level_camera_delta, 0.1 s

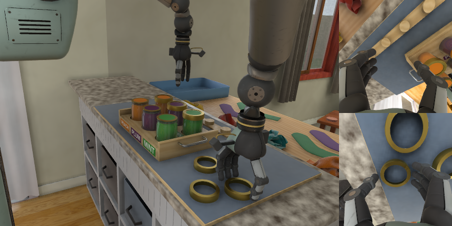R 187 363 533, -1 100 0, -42 -1 91, 77, tips 0 -48 144, 23 45 146, 0 46 146, -23 45 146. L 57 235 1090, 0 100 0, -22 0 -98, 86, tips 0 53 145, 23 -51 146, 0 -51 147, -23 -51 146. Camera 399, 1 34 94, 100 -4 0

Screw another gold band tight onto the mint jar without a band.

R501505501500500500482t500509500i500488500m500489500r500488500 L500500500500500500501t500501500i500500500m500500500r500500500
